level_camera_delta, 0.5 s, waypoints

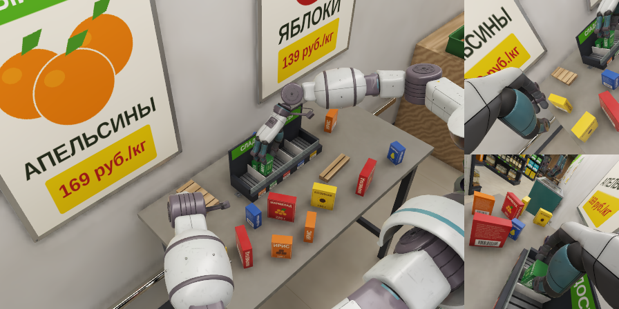R 70 1201 1192, -10 99 -10, -76 -14 -64, 33, tips 21 30 153, 34 83 155, 9 84 154. L -181 1066 781, 0 100 0, 41 0 -91, 20, tips 21 -38 153, 34 -78 154, 9 -79 155. Base. Camera 1338, -4 70 71, 100 5 0

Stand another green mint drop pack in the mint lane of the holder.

R479535506510500492486t501515497i499492498m500493498 L500500500500500500501t500500500m500500500 B500500500
